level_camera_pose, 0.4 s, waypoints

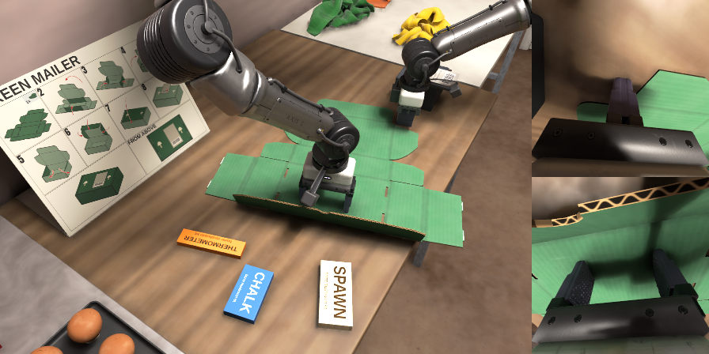R 116 662 632, 0 100 0, -96 0 28, 80. L 345 664 909, 0 100 0, -29 0 -96, 0. Base. Camera 1476, -1 69 73, 100 1 0
R529665408500600500404500528080 L586666477500600500471500404000 B500500500

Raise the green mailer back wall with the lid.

R529668409500600500404500528080 L586666475500600500472500404000
